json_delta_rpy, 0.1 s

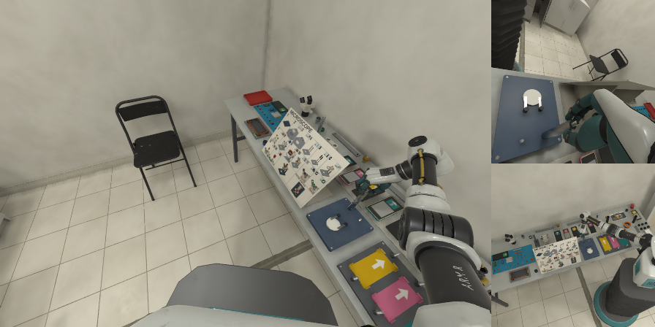R 496 -435 165, 0 0 -100, 16 99 0, 15, tips 15 32 125, 24 62 126, 6 64 126, -10 40 65, -21 39 59. Base. Camera 71 3 783, 65 7 -76, 10 -99 0

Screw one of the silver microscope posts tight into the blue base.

{"arm": {"position": {"x": -1.3, "y": -0.1, "z": -0.6}, "rotation": {"roll": 0.0, "pitch": 0.1, "yaw": -5.8}, "grip": 0.00, "index": {"index_x": -0.7, "index_y": -3.8, "index_z": 0.4}, "middle": {"middle_x": 0.0, "middle_y": -3.0, "middle_z": -1.0}}}
